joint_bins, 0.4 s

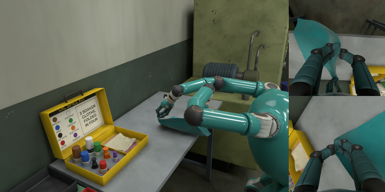R joints 131 13 -86 46 76 -73 -164, 686 129 962, 57 0 -82, -53 -76 -37, 0, tips 0 -1 144, 12 1 146, -12 4 147. L joints 120 69 -67 130 97 -92 -1, 420 128 964, 23 0 -97, 0 100 0, 0, tips 0 3 144, 12 0 145, -12 -4 147. Torso joints 383. Base. Camera 11 1312 1643, 51 -78 -37, -84 -53 -6

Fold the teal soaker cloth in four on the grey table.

129 120 130 116 128 129 126 0 128 128 128 128 128 128 128 128 128 126 135 129 130 129 129 123 0 128 128 128 128 128 128 128 128 128 128 128 128 128
